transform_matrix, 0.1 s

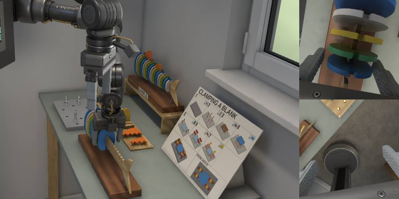R 581 -252 442, 0 0 -100, 0 -100 0, 110. L 488 161 104, -15 23 -96, 84 55 0, 81. Base. Camera 870 -1209 835, -16 92 -37, 98 19 7
right matrix: 1.000 0.000 -0.001 0.581 0.000 -1.000 0.000 -0.252 -0.001 0.000 -1.000 0.442; gripper: 0.110
left matrix: -0.529 0.835 -0.151 0.488 0.803 0.550 0.231 0.161 0.276 0.001 -0.961 0.104; gripper: 0.081
base: 0.000 0.000 0.000

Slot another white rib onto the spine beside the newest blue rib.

right matrix: 1.000 0.000 0.000 0.581 0.000 -1.000 0.000 -0.252 0.000 0.000 -1.000 0.442
left matrix: -0.529 0.835 -0.151 0.487 0.803 0.550 0.230 0.161 0.276 0.000 -0.961 0.122
